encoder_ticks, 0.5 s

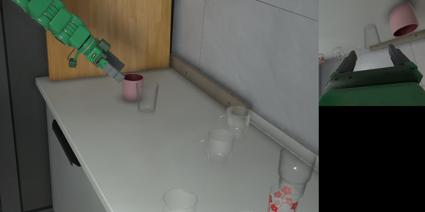R joints -56 14 -16 24 -60 7 115, 466 654 152, 69 32 -65, -41 91 1, 94. Camera 1037 -614 674, -29 86 -42, 94 34 5
1411,2202,1861,2322,1367,2123,3357,94

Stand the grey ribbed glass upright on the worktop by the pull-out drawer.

1352,2197,1943,2320,1388,2139,3218,94
